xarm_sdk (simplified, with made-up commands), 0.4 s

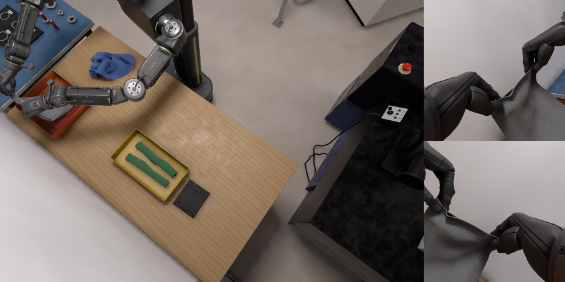R 773 -121 1029, 48 23 -85, 84 15 52, 0, tips 12 36 104, 19 43 106, 3 41 106, -11 38 102, -23 40 92. L 755 1 1029, 40 -44 -80, -83 20 -52, 0, tips 14 -31 105, 17 -43 106, 4 -40 106, -10 -38 102, -23 -70 92. Base. Camera 509 888 2095, -20 -20 -96, -71 70 0
right.set_servo_cartesian([773.3, -120.5, 1028.8, 148.6, -7.1, 104.4])
right.set_gripper_position(0)
right.move_thumb(12.1, 36.5, 104.5)
right.move_index(18.8, 43.4, 105.9)
right.move_middle(2.6, 41.1, 105.6)
right.move_ring(-10.7, 38.0, 102.2)
right.move_little(-23.1, 40.0, 92.0)
left.set_servo_cartesian([755.5, 1.1, 1029.0, -147.1, -16.9, -113.9])
left.set_gripper_position(0)
left.move_thumb(14.5, -31.2, 104.7)
left.move_index(17.4, -42.7, 105.7)
left.move_middle(3.7, -39.7, 105.7)
left.move_ring(-10.3, -38.3, 102.3)
left.move_little(-23.1, -70.3, 92.2)
base.move(0.0, 0.0, 0.0)

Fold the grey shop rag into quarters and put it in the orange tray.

right.set_servo_cartesian([781.1, -120.6, 1021.8, 147.8, -7.1, 104.5])
right.move_thumb(18.8, 73.7, 80.0)
right.move_index(14.8, 19.8, 92.8)
right.move_middle(4.9, 29.2, 97.9)
right.move_little(-23.1, 40.4, 91.9)
left.set_servo_cartesian([763.0, 2.0, 1021.9, -146.4, -16.9, -113.7])
left.move_thumb(18.4, -68.4, 81.4)
left.move_index(15.4, -19.7, 93.4)
left.move_middle(4.7, -28.1, 98.8)
left.move_ring(-10.3, -38.6, 102.3)
base.move(0.1, 0.0, 0.0)
